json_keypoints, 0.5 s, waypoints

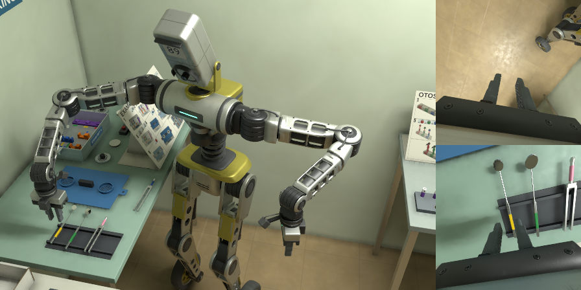R 511 -314 900, -1 0 -100, -33 94 0, 26. L 248 458 948, 1 0 -100, -85 -52 -1, 29. Base. Camera 1185 808 2105, -67 -43 -61, -53 85 -1
{"right": {"points": [512.0, -313.8, 1019.9, 518.5, -335.9, 900.0, 503.5, -292.7, 899.9]}, "left": {"points": [247.7, 457.9, 1068.3, 227.2, 445.5, 948.2, 269.4, 471.5, 948.5]}, "base": [0.0, 0.0, 0.000]}

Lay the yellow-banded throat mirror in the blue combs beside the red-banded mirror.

{"right": {"points": [516.3, -308.1, 1014.4, 523.3, -330.1, 894.4, 508.4, -286.9, 894.3]}, "left": {"points": [247.4, 457.7, 1068.6, 227.0, 445.3, 948.4, 269.2, 471.3, 948.8]}}
